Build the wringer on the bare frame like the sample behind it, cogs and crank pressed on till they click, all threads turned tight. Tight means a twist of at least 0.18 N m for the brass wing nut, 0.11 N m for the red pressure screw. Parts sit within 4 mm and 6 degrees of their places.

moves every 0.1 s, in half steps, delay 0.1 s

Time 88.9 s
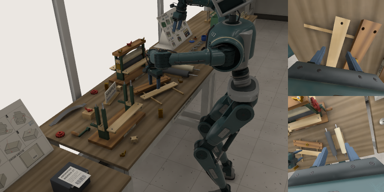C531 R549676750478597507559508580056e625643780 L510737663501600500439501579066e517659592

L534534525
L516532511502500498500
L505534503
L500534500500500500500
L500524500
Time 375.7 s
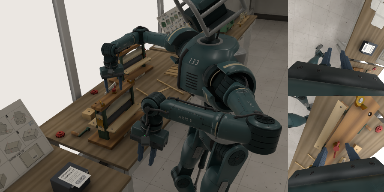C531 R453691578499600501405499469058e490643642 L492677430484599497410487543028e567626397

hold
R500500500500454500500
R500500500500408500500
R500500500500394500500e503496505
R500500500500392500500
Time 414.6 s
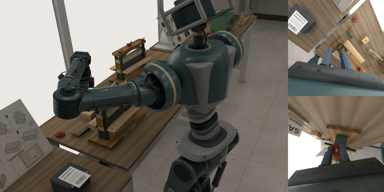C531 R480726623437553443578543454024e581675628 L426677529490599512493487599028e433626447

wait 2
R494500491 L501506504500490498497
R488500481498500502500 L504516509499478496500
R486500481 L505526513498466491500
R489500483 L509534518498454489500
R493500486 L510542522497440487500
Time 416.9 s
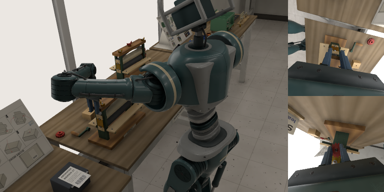C531 R475727615437552443578543454024e579676627 L432700542502600499414502551025e426624470

R488498479 L503500507
R488498477 L503498505
R488498477 L503498505
R488498479 L505500507
R487498475 L506500509
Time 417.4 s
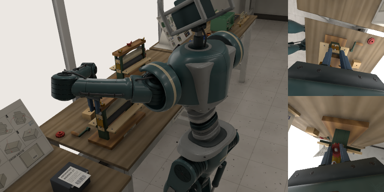C531 R473727611437553444577543454024e578677627 L433700542501600498414502550025e426624472

R485498474
hold
R487496475
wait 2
R485496472
R484496470 L508500512
R482496468
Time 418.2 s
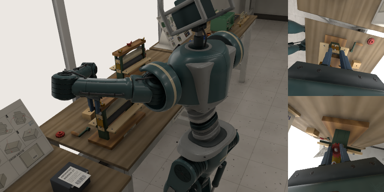C531 R472727611437554445577543454024e578676627 L433700542501600498414502550025e426624472

R481496465495496503500 L509500514504500499500
R479496463
R477496461 L509500516
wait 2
R482496466 L508500512
R487496473 L506500509
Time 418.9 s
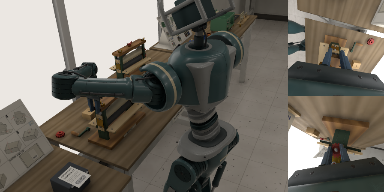C531 R472727611437554445577544454024e578676627 L433700542501600498414502550025e426624472

R490496480 L503500505
R495496487 L500500500
R497496493 L499500496
R502498500 L495500493
R507498507 L494500491
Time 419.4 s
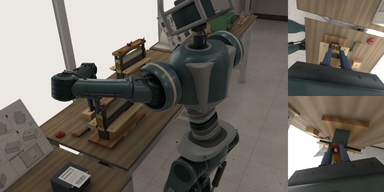C531 R472726611437552443578544454024e577677627 L432700542501600499414502550025e426624470

R510498512 L494498491
hold
R504500509 L500500498
hold
hold
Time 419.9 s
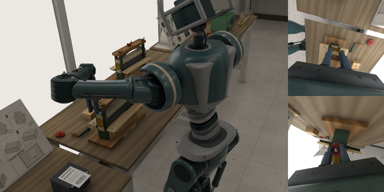C531 R473726612437552442578543454024e578677627 L432699540501600500414501550025e426625468

R500498500 L496478497503508505500
R495498493 L495454493507520507500
R495498493 L493424486510532512500
R497500495500500500516 L489402482511542517500e519478449
Re499494504 L488386481512550521500
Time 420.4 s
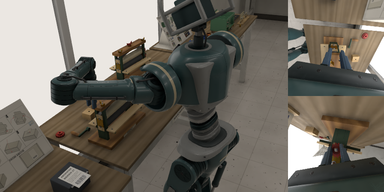C531 R473726611437552442578543454025e577677627 L430684538493599507428490568025e429622460

R500498500 L486376479512554523500
R512496513 L484376476511554527500
R527490530 L484374478509554528500
R540482545 L488378481506550530500
R543478552 L489390483505546527500
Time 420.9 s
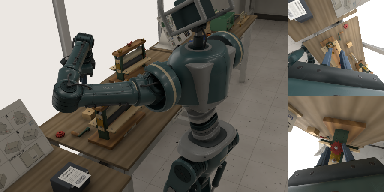C531 R478724617437552442578543454040e581674629 L426650532477594525475469592025e434620447

R536480542 L491418486502534521500e511486486
R526482532502500500506 L492442490501524516500
R522476531509500504500 L495468495500514510500
R523462537519498508500 L498484500501506504500
R530444553530496512500
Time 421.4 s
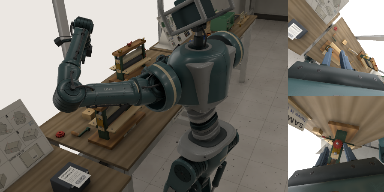C531 R486717627436554446577549458046e589669631 L424635530471590532498466594025e436618445

R539426567540494514500
R544416576545492517500 L500500500
R545412579547492518500
R545414579546492515500
R547412581548492514500
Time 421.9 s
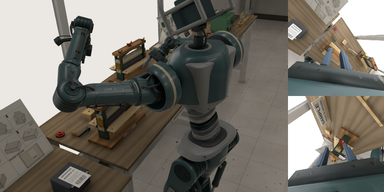C531 R497694648430563467569572489046e603656633 L424635530470590532498466594025e436618445

R545412579549490510500
R547410581549490508500
R547412579548490506500
R547412581548490504500
R547410581551488500500
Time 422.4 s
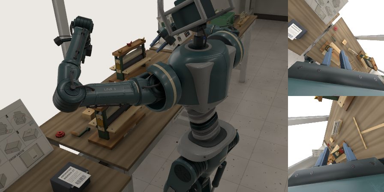C531 R510669670427568490563572530046e610646633 L424635530470590532498466594025e436618445

R547410581549488498500
R546414577547488497500
R544418574546490497500
R535434558535492497500
R523456539525494497500
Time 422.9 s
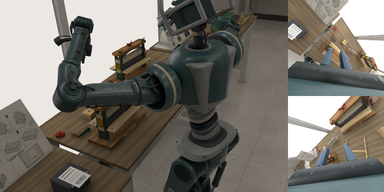C531 R522647690429569512559550563046e609639634 L424635530470590532498466594025e436618445

R510476522515498499500
R504488511506500499500
R501494504502500500500
hold
hold
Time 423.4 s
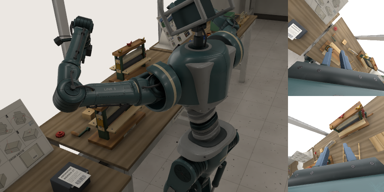C531 R524643694429569516559545567046e608638635 L424635530470590532498466594025e436618445

R500502500
R500508500e504504499 L500506500e500506500
R500518500e504514499 L500518500e500518500
R500530500e502528500 L500530500e500530500
R500540500e502540500 L500540500e500538498
R500550500e504544499 L500550500e501544496
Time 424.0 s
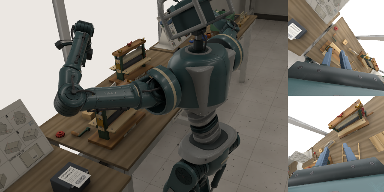C531 R524650694429569516559545567046e609643634 L424642530470590532498466594025e436624445

R500550500e504544499 L500550500e500546498
R500544500e502544500 L500544500e500544500
R500540500e500544500 L500542500e500542500
R500542500e500542500 L500540500e500540500
R500542500e500542500 L500542500e500542500
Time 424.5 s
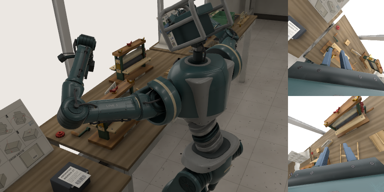C531 R524663694429569516559545567046e609655634 L424654530470590532498466594025e436636444

R500540500e500542500 L500540500e500542500
R500540500e500542500 L500540500e500542502
R500542500e500542500 L500542500e500542500
R500542500e500542500 L500544500e500542500
R500542500e500542500 L500542500e500542500
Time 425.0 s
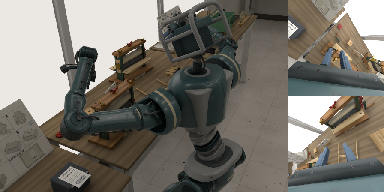C531 R524674694429569516559545567046e609667634 L424666530470590532498466594025e436648444

R500540500e500540500 L500538500e500540500
R500538500e500540500 L500538500e500540500
R500536500e498540502 L500536500e500540502
R500526500e496534501 L500526500e499532504
R500512500e498518502 L500512500
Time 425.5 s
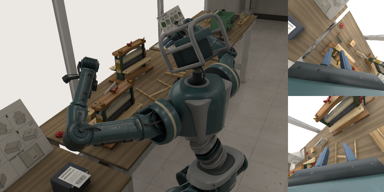C531 R524684694429569516559545567046e609678634 L424676530470590532498466594025e436658445

hold
hold
hold
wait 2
B500499502
B499498507
